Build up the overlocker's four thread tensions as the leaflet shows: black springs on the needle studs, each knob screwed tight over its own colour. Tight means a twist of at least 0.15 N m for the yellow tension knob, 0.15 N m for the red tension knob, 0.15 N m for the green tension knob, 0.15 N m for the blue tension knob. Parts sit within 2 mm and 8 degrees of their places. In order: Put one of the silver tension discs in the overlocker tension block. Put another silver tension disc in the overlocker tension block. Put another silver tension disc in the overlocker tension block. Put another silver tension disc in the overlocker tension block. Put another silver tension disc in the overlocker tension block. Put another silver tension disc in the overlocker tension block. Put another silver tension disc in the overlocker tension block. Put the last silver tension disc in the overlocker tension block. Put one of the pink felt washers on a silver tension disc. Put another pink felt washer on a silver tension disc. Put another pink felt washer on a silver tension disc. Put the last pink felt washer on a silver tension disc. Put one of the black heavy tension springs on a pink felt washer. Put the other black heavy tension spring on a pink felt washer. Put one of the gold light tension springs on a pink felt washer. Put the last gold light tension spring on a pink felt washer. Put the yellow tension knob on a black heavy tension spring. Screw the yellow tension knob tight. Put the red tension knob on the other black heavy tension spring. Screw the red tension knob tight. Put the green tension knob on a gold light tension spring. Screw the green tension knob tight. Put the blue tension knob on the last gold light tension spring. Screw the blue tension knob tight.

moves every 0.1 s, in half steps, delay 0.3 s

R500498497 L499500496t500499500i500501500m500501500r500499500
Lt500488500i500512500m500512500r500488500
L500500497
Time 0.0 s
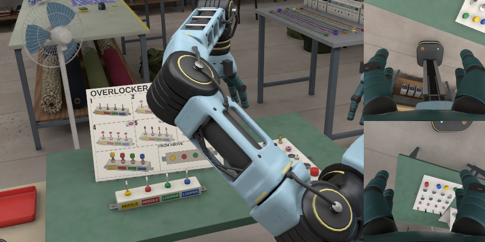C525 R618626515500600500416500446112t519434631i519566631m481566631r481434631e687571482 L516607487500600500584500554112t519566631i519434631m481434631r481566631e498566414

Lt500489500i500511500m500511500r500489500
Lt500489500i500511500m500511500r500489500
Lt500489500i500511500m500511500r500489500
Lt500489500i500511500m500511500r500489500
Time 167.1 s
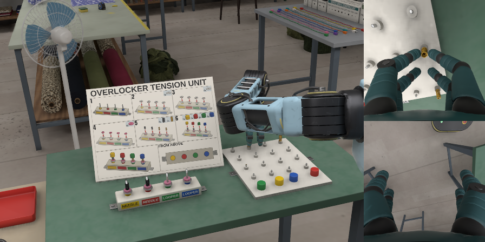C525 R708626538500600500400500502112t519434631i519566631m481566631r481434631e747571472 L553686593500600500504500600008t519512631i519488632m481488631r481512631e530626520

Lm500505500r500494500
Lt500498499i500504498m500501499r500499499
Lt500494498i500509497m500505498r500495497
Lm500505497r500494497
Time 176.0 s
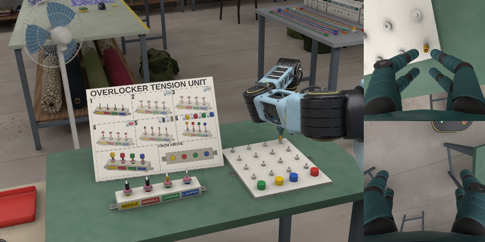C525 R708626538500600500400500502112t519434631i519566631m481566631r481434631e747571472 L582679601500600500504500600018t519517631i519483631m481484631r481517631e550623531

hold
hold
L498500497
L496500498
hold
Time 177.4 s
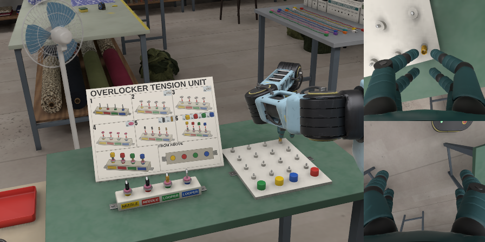C525 R708626538500600500400500502112t519434631i519566631m481566631r481434631e747571472 L582684601500600500504500600016t519516631i519484631m481484631r481516631e551625531

Lt500495500i500504500m500504501r500496500
L498500497t500499500i500499500m500504500r500496500
Lm500505500r500496500
Lt500501499m500506500r500496500
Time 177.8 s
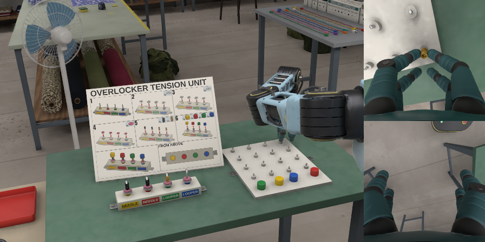C525 R708626538500600500400500502112t519434631i519566631m481566631r481434631e747571472 L582686601500600500504500600007t519511632i519487631m481489631r481511631e551626531

Li500501500r500496500
Lt500497499i500503499m500502499r500499499
Lt500494498i500508497m500505496r500494497
hold
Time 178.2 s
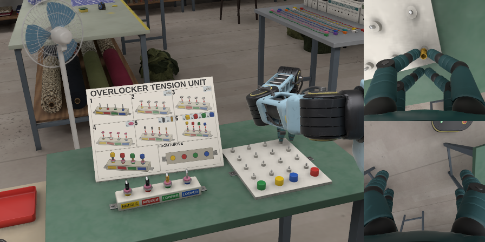C525 R708626538500600500400500502112t519434631i519566631m481566631r481434631e747571472 L582687601500600500504500600009t519512631i519486631m481494632r481508631e551626531

L499496498m500505497
L498482497
L495464493
L479450480500498500500
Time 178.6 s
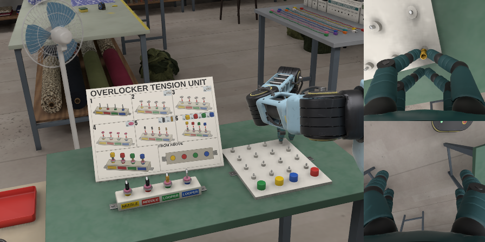C525 R708626538500600500400500502112t519434631i519566631m481566631r481434631e747571472 L582687601500600500504500600006t519510631i519487631m481494630r481507630e551626531

L458444464500496500500
L432452445500492500500
L414466433499490498500
L407478426497488500500
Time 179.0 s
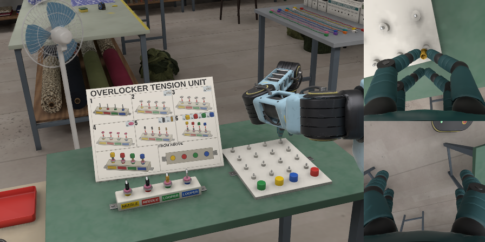C525 R708626538500600500400500502112t519434631i519566631m481566631r481434631e747571472 L577678597500600501502499600006t519510631i519487631m481494630r481507630e545624529

L403482424497488500500
L405482423497486500500
L405482423497486500500
L405482423497488500500
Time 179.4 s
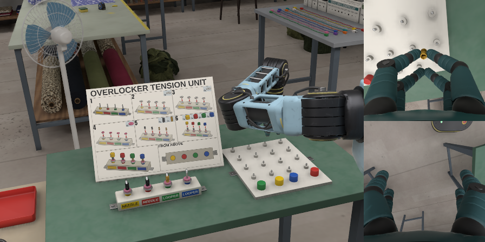C525 R708626537500600500400500502112t519434631i519566631m481566631r481434631e747571472 L563674587500600501496499600006t519510631i519487631m481494630r481507630e528623518

L405482423497488500500
L406482424498488501500
L406482424497488500500
L405482423497488500500
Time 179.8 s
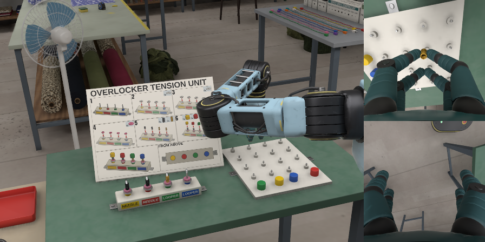C525 R708626538500600500400500502112t519434631i519566631m481566631r481434631e747571472 L547671573500600501488499599006t519510631i519487631m481494630r481507630e514620504

L403482424499488498500
L405482423500488500500
L405484423500488500500
L405490423498488501500
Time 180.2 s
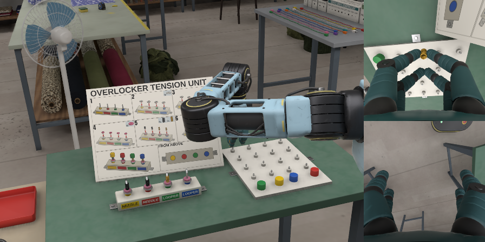C525 R708626538500600500400500502112t519434631i519566631m481566631r481434631e747571472 L530668560500600500481500598006t519510631i519487631m481494630r481507630e505613487

L406494424498490501500
L410500426
L416504429
L433512442
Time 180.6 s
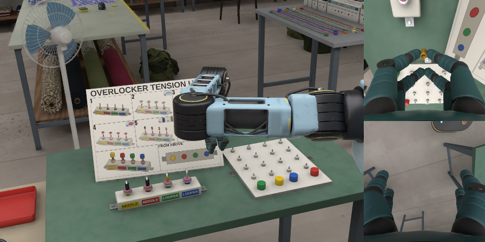C525 R708626537500600500400500502112t519434631i519566631m481566631r481434631e747571472 L513666547500600501474500597006t519510631i519487631m481494630r481507630e502603471

L453514460e504486471
L474510477e502498482
hold
hold
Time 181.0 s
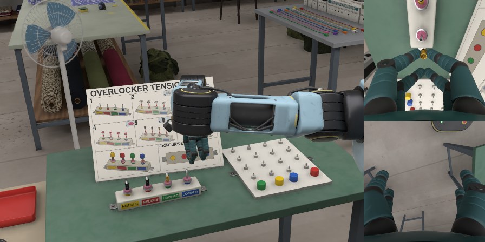C525 R708626537500600500400500502112t519434631i519566631m481566631r481434631e747571472 L500668536500600500473500596006t519510631i519487631m481494630r481507630e503597462

hold
hold
hold
hold
L503500500
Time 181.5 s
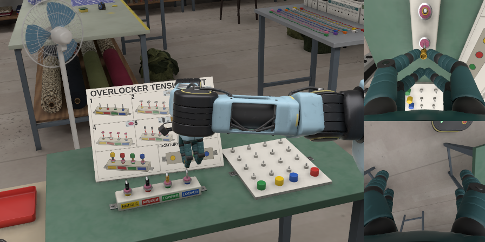C525 R708626537500600500400500502112t519434631i519566631m481566631r481434631e747571472 L499669535500600500473500596006t519510631i519487631m481494630r481507630e503597461

hold
L503498498
hold
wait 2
L500502500
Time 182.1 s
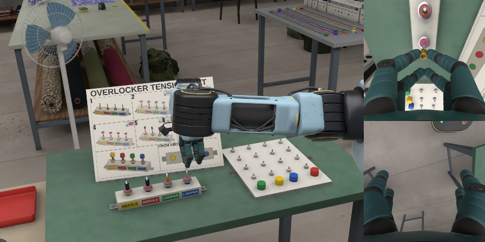C525 R708626538500600500400500502112t519434631i519566631m481566631r481434631e747571472 L499669536500600500473500596006t519510631i519487631m481494630r481507630e503597461

L498506501
L498508501
L500510500
L500510497
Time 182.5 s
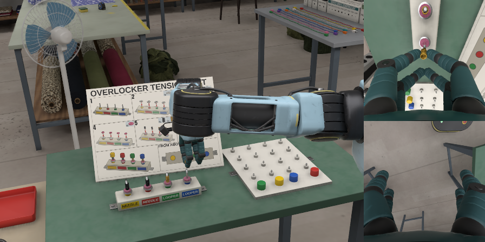C525 R708626538500600500400500502112t519434631i519566631m481566631r481434631e747571472 L499669536500600500473500596006t519510631i519487631m481494630r481507630e503597461

L500512497
L500520497
L500526497
L502532499
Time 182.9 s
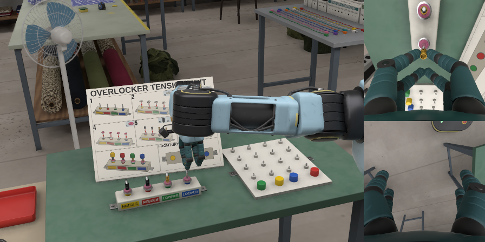C525 R708626537500600500400500502112t519434631i519566631m481566631r481434631e747571472 L499671536500600500473500596006t519510631i519487631m481494630r481507630e503597461

L502530499t500497499i500504499m500504499r500497499
L502524499t500499500i500501500m500501500r500499500
L500514497500500500500t500501500i500499500m500499500r500501500
L500506497t500503500i500497500m500497500r500503500
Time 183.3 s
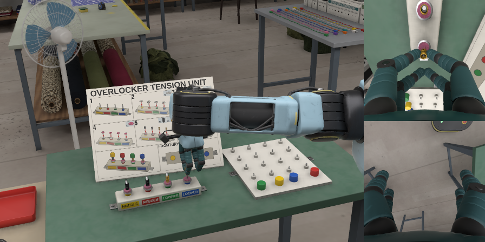C525 R708626538500600500400500502112t519434631i519566631m481566631r481434631e747571472 L499677536500600500473500596007t519510631i519487631m481494630r481507630e502598463

Lt500505500i500495500m500495500r500505500
Lt500506500i500494500m500492500r500508500
Lt500504500i500498500m500492500
Lr500505500
